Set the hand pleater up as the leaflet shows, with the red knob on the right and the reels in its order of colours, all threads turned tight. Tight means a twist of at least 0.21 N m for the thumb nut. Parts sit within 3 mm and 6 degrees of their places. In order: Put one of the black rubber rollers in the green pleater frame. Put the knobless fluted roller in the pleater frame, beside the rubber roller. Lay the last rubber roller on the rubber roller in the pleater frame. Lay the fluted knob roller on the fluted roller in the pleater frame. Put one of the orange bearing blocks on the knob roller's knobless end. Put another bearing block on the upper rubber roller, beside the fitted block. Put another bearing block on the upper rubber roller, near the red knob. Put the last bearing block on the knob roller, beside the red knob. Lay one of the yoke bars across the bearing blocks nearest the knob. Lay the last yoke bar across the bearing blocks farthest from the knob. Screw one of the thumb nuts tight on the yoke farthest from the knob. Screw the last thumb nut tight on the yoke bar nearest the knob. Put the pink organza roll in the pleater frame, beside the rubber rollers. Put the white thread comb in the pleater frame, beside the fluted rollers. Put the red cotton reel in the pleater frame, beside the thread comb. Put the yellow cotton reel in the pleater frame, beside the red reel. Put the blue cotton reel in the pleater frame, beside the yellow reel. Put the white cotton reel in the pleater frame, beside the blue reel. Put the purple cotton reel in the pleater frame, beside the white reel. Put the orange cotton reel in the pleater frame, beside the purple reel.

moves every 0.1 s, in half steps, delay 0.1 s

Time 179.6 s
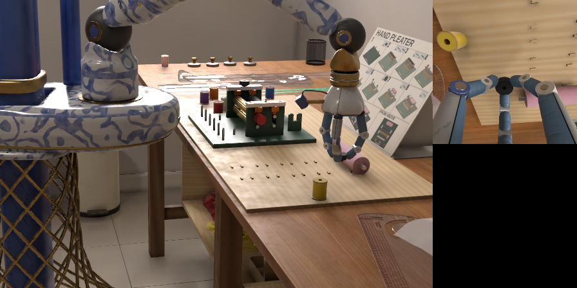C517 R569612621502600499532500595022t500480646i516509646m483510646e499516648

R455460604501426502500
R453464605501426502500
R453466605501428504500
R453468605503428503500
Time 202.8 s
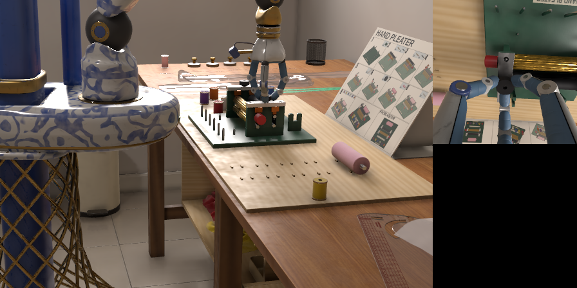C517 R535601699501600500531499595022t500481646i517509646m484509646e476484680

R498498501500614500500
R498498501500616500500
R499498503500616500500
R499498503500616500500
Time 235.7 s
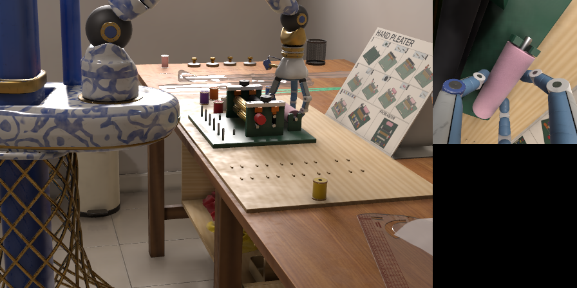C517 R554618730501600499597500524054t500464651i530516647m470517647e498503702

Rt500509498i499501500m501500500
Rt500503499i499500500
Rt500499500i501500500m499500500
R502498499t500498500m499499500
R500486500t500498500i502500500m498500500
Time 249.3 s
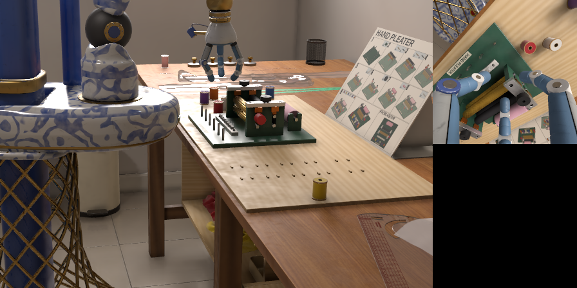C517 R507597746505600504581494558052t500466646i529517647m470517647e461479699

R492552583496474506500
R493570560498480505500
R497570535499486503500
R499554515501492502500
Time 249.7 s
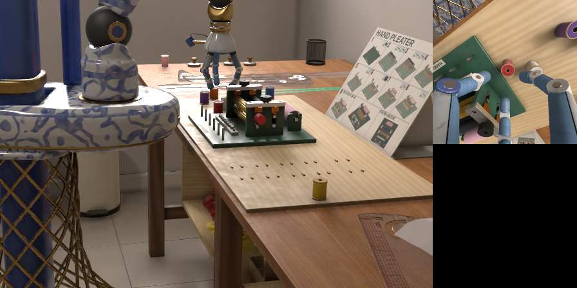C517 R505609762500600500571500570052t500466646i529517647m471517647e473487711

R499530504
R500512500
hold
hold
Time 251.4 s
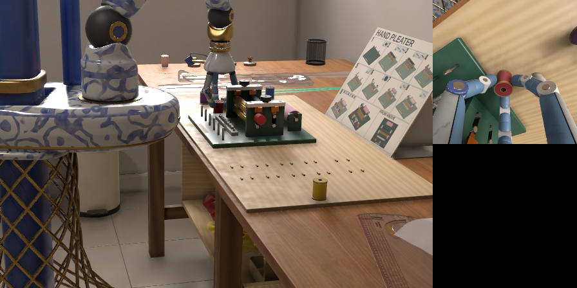C517 R505621763500600501570500572026t500478647i517510647m481511647e480494719

R500498500t500501499i497498498m502499499
R500484500499502498500t500505497i492495495m507496496
R499466496499508498500t500509496i487492493m512493494
R490442484500522500500t500511495i487492493m513492493
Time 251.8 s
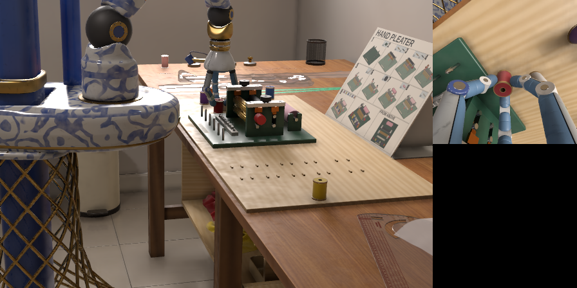C517 R505618763501600500571499570024t500478646i515509646m482510646e478492717

R482424472500536500500t500511496
R473414458500546500500m512493494
R468416450500552500500
R464436445501558502500
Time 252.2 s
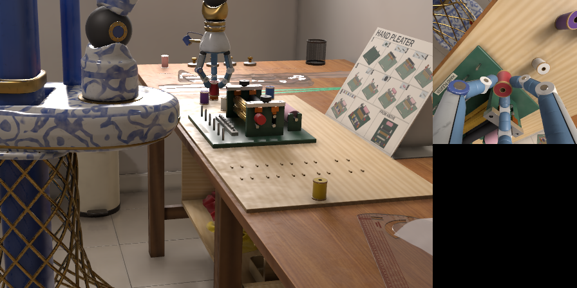C517 R501603756501600501587498550023t500479646i514509646m483510646e469484710

R464466445499558503500
R472516455499550503500
R481554469499538503500
R490560484498522501500
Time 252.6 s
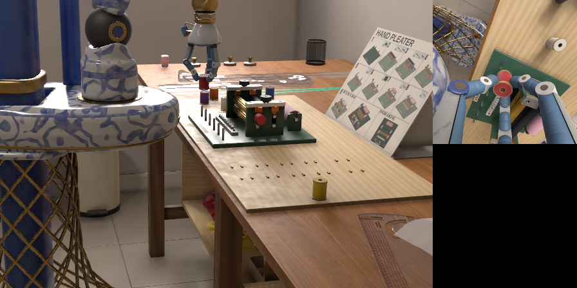C517 R494601746501600501599499514023t500479646i514509646m483510646e457478702

R496542495498510501500
R497520499
R500506500
hold
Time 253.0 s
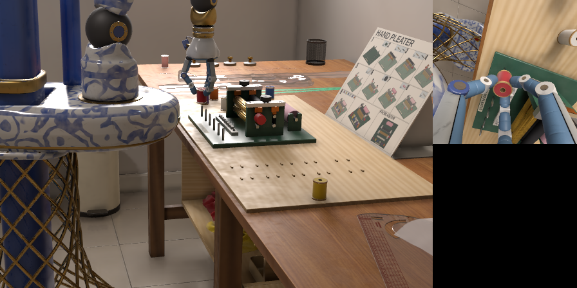C517 R493608745500600500600500507023t500479646i514509646m483510646e462481706

hold
R501502502498500501500i489491493m511492494
R501504504494500502500
R502504506492500503500
R503504503493500504500
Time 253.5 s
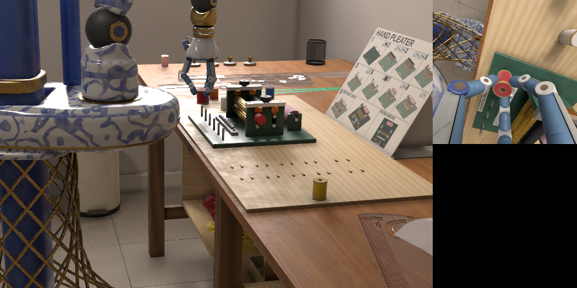C517 R493609746499600498600501507023t500478646i514508646m482510646e463482708

R503510501
R500518500
R498528501
R500534500
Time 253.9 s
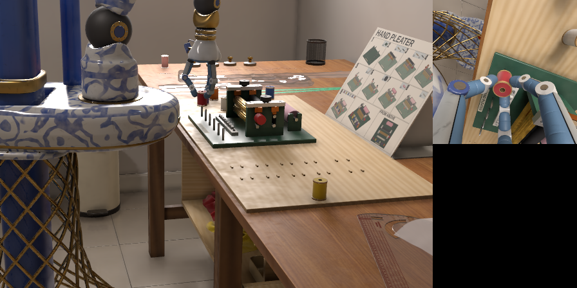C517 R494611746497600495600503507023t500478646i514508646m482509646e466483710

R500534500
R500528500t500512495i490492495e521514512
R499516498
R499506498
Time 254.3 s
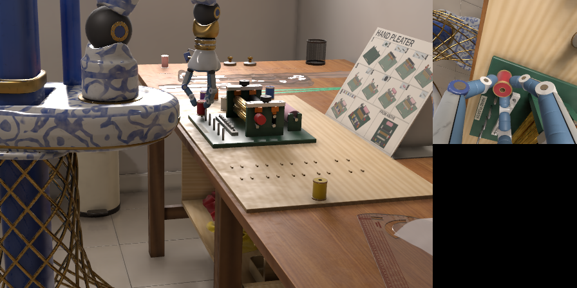C517 R494618746498600495600503507023t500478646i514508646m482509646e470486713

hold
Rt500508496i493494496m506494497
Rt500506498i495495498m505495498
Rt500502499i498498499m502498499
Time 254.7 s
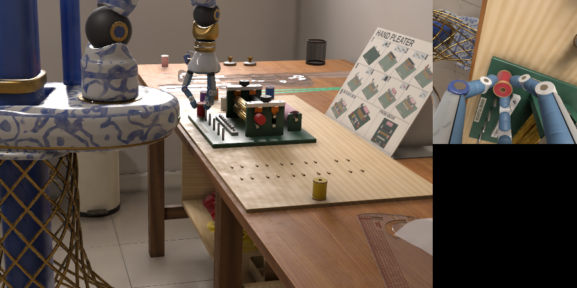C517 R493619746498600495600503507023t500479646i515509646m483510646e471486713

Rt500499500i501500500m500501500
Ri501501500m499501500
R500498500t500499500i502501500m499501500
R500484500t500498500i502501500m498501500
R500464500t500494500i506503500m495503500
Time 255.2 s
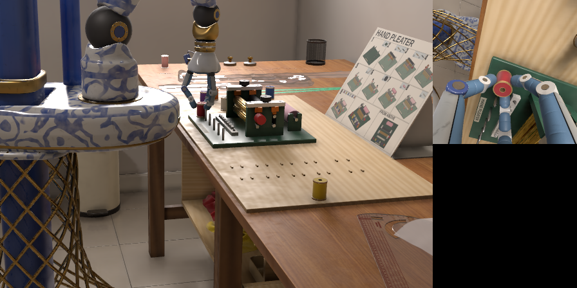C517 R493619746498600495600503507027t500476646i516510647m481511646e471486713

R502436495t500489500i512507500m490506500
R506414487t500492500m492505500
R511402475
R516400461500500500500
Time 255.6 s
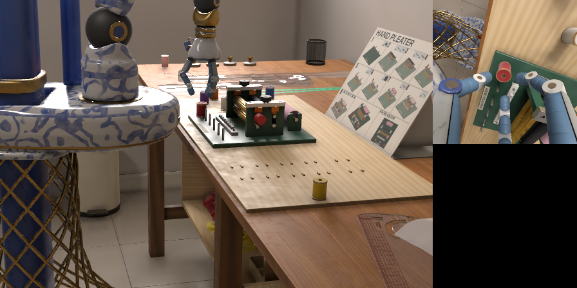C517 R494606745498600496600502507046t500467647i526515647m473515646e463481706

R525408443m499501500
R532422428500498500500
R539438415
R540450406
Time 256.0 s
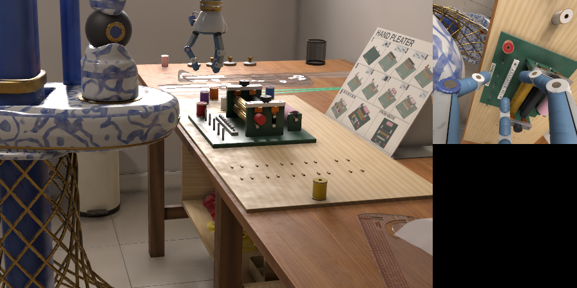C517 R499588734499600497600502508051t500466647i529517647m471517646e449476695

R542464401
R545476396500500500500
R546486393
R544492394
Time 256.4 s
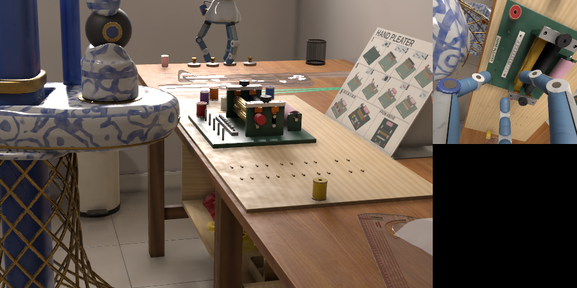C517 R507580714499600497600502508051t500466647i529517647m471517646e443475689

R546498393
R546504393
R546508393499500498500
R545512392
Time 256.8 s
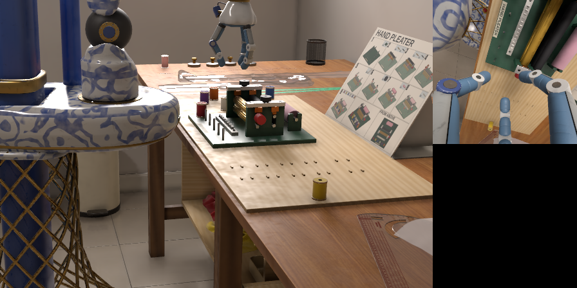C517 R516579692498600498600502509051t500466647i529517647m471517646e447475687

R545516392
R546520393497498499500
R546522393
R544524394499500498500
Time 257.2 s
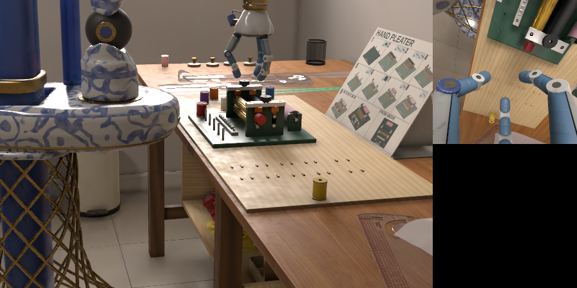C517 R527582668499600498600501509051t500466647i529517647m471517646e461478684

R544528394499500498500
R545530396
R545534396
R543536397499500498500
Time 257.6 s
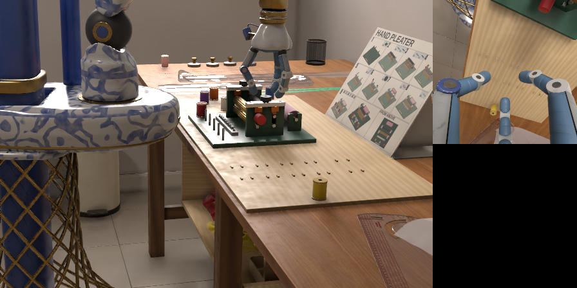C517 R536588646499600499600501510051t500466647i529517647m471517646e475484676

R543538397
R543538397
R543542397499500496500
R544544398
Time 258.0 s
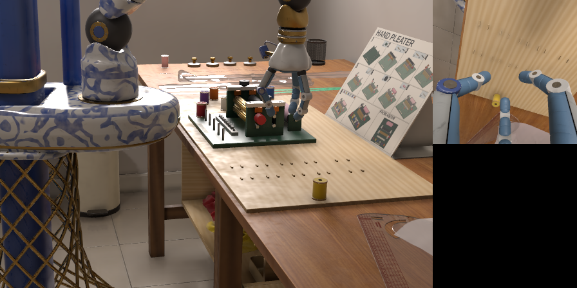C517 R544596625499600499600501510051t500466647i529517647m471517646e488495665

R540548402499498498500
R541550404
R539554409
R532554421499500496500
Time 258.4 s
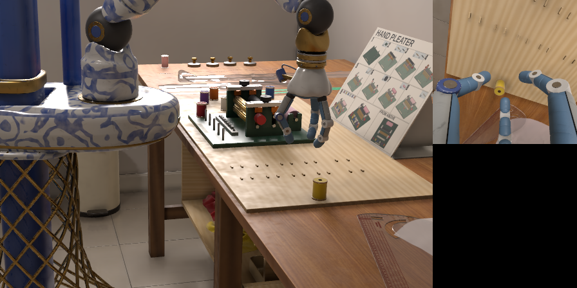C517 R552604608499600500599501511051t500466647i529517647m471517646e495507654

R521546444
R512534468499500498500
R506520485499500498500
hold
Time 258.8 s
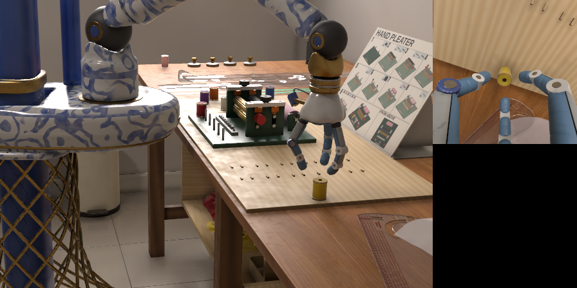C517 R557613596500600500599500511051t500466647i529517647m471517646e500520645

hold
hold
R502514499t500503500i497498500m502499500
R502528499t500505500i495497500m504497500
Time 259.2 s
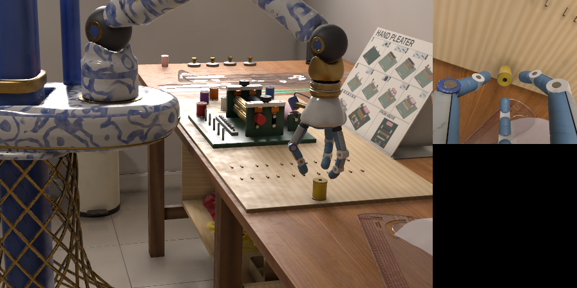C517 R557614595501600500599499511051t500466647i529517647m471517646e500520645

R502536499t500505500
R499530498t500505500i495497500m504498500
R499518498t500505500i495497500m504498500
R500506500t500505500i495497500m504498500
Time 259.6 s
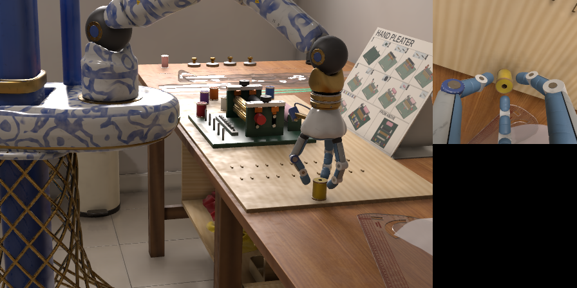C517 R557621595500600500599500511039t500473647i523514647m475514646e501524644

Rt500505500i495497500m504498500
Rt500505500i495497500m504498500
Rt500505500i495497500m504498500
R500498500t500505500i495497500m504498500
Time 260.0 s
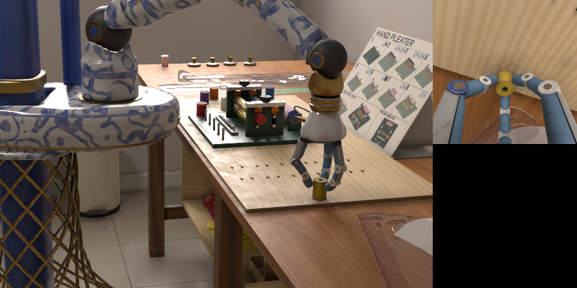C517 R557621595501600500599499511029t500478647i518511647m479512646e501524644

R499484503t500501500i498499499m500499500
R494470508t500504498i493496496m506496497
R484456533t500508495i488494493m511493494
R474452560t500511495i486492493m515492493
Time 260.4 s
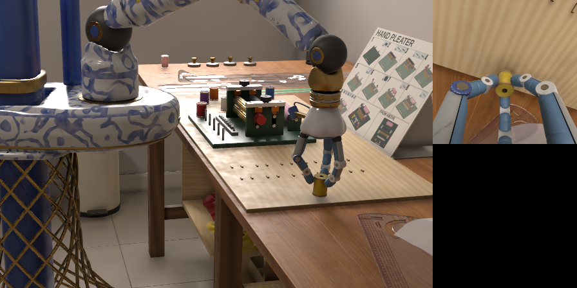C517 R556617596501600500599499510024t500480647i516509646m480511647e499519646

R465452582i487493493
R460456592
R456460595501502502500i487494494
R455464598
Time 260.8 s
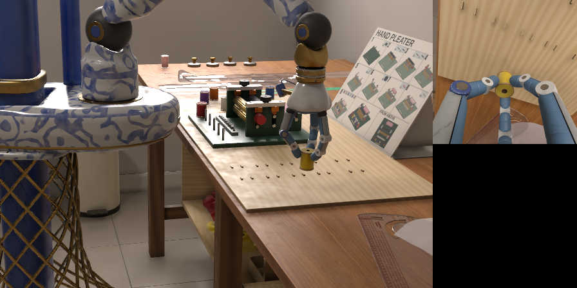C517 R550609611502600499599499510023t500481646i515508646m481511646e494505655

R455468598
R456470600
R456470600
R456472600
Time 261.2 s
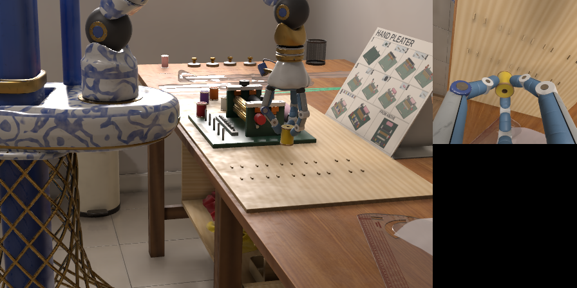C517 R540601634502600499600499510023t500481646i516508646m481511646e482489671

R454476600
R454478600i487495493m513491493
R455478602
R456480602501502502500
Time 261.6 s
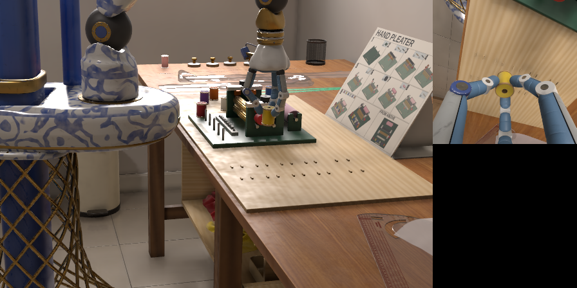C517 R532597652501600499600499510023t500481646i515508646m481511646e473483678

R456482600
R455484602
R455486602
R455490602
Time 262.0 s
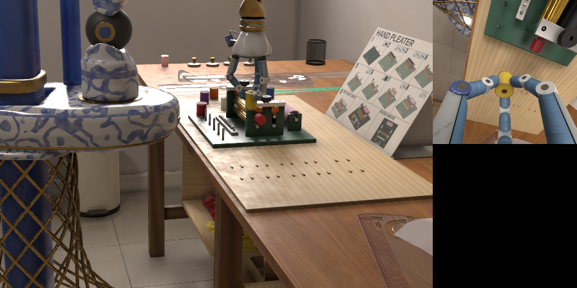C517 R522593675501600499600499509023t500481646i515509646m481511646e458477686

R455492602
R455494602
R455498602503502501500
R455502602
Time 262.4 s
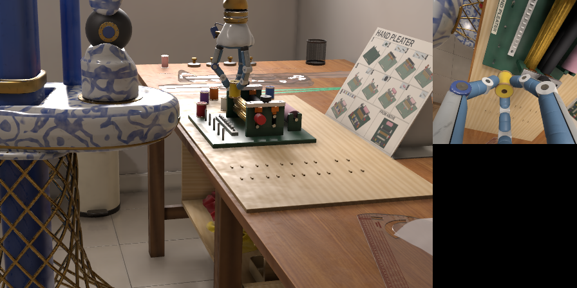C517 R514591694501600499600499509023t500481646i515509646m481511646e451476688

R456508602
R456514602
R458526599
R460536594i488496495
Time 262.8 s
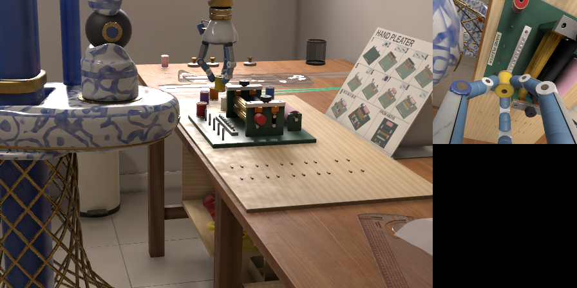C517 R503593718501600499600499508023t500481646i515509646m481511646e449476692

R466552579
R474562560
R484556535
R493540515
